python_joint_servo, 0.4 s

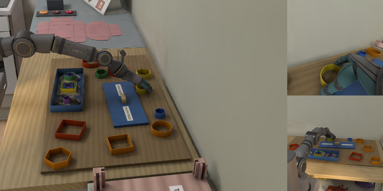R joints 7 69 3 38 -20 23 73, 784 -62 895, 49 37 -79, 61 -79 0, 73, tips 13 -3 105, 17 82 105, 4 82 105. Torso joints 516. Base. Camera 517 -1439 1661, 17 85 -50, 98 -17 3
arm.servo_j([0.116, 1.211, 0.050, 0.669, -0.351, 0.393, 1.282])
arm.gripper.move(0.073)
arm.move_thumb(0.013, -0.003, 0.105)
arm.move_index(0.017, 0.082, 0.105)
arm.move_middle(0.004, 0.082, 0.105)
torso.move(0.516)
base.move(0.000, 0.000, 0.000)

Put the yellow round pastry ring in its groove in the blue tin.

arm.servo_j([0.114, 1.219, 0.048, 0.659, -0.351, 0.393, 1.284])
arm.gripper.move(0.068)
arm.move_thumb(0.013, 0.001, 0.105)
arm.move_index(0.017, 0.077, 0.105)
arm.move_middle(0.004, 0.076, 0.105)
